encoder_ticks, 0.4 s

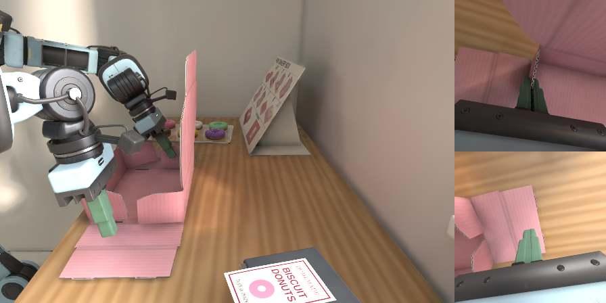R joints 112 54 -90 104 79 -80 51, 541 -290 81, 19 1 -98, 0 -100 -1, 0. L joints 104 31 -90 103 49 -78 77, 581 114 51, 50 -1 -86, 0 -100 1, 2. Torso joints 408. Base. Camera 714 -726 368, 2 94 -35, 100 -2 0
3323,2666,1022,3228,2943,1140,2623,0,3235,2402,1024,3220,2608,1165,2919,2,408,0,0,2048

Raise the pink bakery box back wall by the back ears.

3278,2670,1010,3129,3004,1114,2513,0,3226,2396,1020,3203,2614,1172,2911,0,408,0,0,2048
